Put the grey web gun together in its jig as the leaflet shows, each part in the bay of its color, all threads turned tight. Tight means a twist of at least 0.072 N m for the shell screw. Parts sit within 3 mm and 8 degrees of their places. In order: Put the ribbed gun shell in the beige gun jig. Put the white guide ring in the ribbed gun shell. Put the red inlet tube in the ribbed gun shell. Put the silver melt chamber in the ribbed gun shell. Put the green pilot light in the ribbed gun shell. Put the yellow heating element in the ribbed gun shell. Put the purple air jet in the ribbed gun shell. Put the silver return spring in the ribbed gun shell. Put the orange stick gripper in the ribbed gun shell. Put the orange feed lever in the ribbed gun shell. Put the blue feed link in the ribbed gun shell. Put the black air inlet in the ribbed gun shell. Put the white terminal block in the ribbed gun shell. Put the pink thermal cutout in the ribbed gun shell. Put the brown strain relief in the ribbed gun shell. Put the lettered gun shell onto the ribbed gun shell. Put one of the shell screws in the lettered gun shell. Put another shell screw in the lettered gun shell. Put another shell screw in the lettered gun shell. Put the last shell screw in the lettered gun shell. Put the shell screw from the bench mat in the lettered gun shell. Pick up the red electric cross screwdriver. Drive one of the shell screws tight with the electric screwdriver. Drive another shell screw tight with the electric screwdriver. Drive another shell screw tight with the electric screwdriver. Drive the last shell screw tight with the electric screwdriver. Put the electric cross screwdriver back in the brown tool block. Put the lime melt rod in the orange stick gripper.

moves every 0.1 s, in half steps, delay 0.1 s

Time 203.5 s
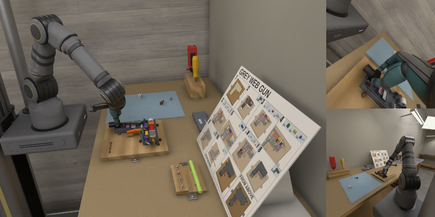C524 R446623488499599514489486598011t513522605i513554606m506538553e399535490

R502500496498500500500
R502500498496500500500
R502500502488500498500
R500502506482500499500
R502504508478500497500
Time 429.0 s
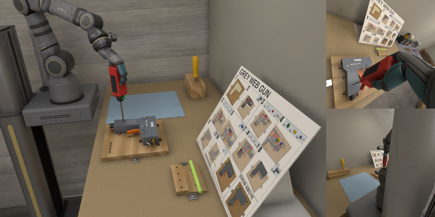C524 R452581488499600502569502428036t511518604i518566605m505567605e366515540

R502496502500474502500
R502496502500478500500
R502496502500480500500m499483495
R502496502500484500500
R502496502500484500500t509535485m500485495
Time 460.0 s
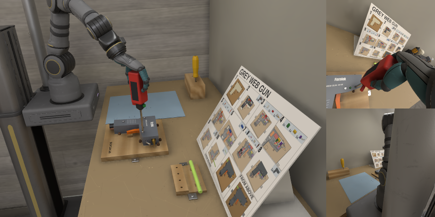C524 R472581466505600507583500444036t511517604i517565605m503565605e400516534

hold
R502514500
hold
hold
hold
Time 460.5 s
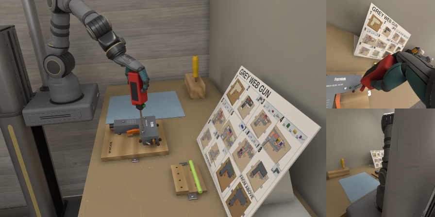C524 R472581466506600507583499444036t511517604i517565605m503565605e400516535

R502514500
hold
hold
hold
R502514500
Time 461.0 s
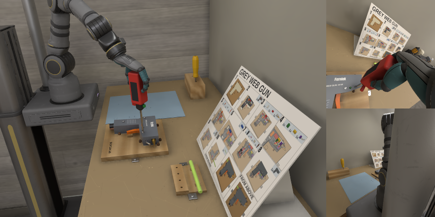C524 R472581466506600507583499444036t511517604i517565605m503565605e400516535

Rt504534488i500484497
hold
R502514502
hold
R502514502
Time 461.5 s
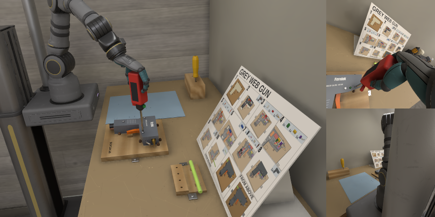C524 R472581466506600507583499444036t512516604i517565605m503565605e400516535

R502514500
hold
R502514500
hold
hold
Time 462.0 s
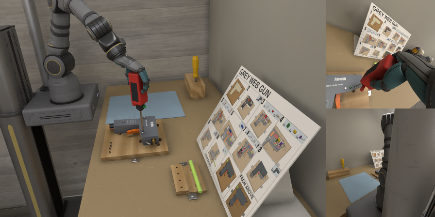C524 R472581466506600507583499444036t512516604i517565605m503565605e400516535

hold
hold
hold
hold
Rt508534487m500483495
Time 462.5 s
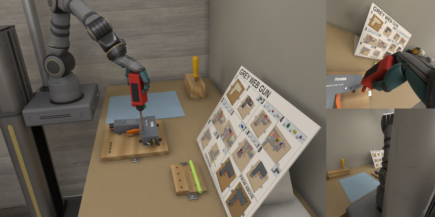C524 R472582466505600507583499445036t507517604i517564605m503566605e400516535

R500512498
Rt513534488m499481495
hold
Rt516534488
hold
Rt517535487
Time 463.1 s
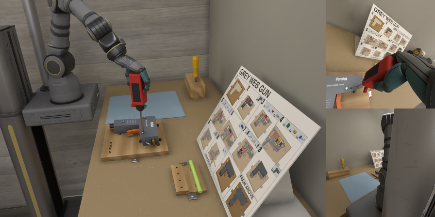C524 R472582466506600507584499446036t504517603i518564605m504567605e400516535

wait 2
R500514496t518535487
R500516498
Rt518535486
hold
Rt519536486
hold
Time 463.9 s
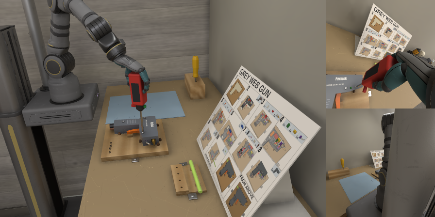C524 R472582466506600507584499446036t506517604i518564605m504567605e400516534

hold
R502510498t520536485i498485496
R502506498
R502502498
R502500500
R502500500502496500500
R502500500502484500500
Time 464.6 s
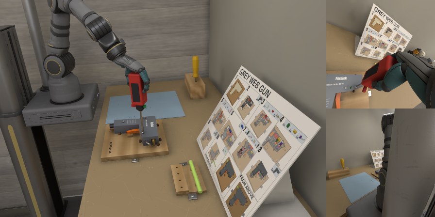C524 R472582466505600507584499446036t508517604i517564605m504567605e400516535

R502498500500476500500
R502498502500474500500
R502496504500476500500
R502494504502478500500t516537484i499484497m500484495
R502496502502480500500
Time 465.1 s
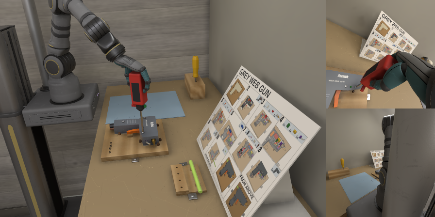C524 R472581466504600507592499460036t513516604i516564605m503566605e402517532

R502496502502484500500
R500496502500486500500t511536485m500485496
R500496502500486500500
R500498500500486500500t508535485m501486496
R500498500502488500500
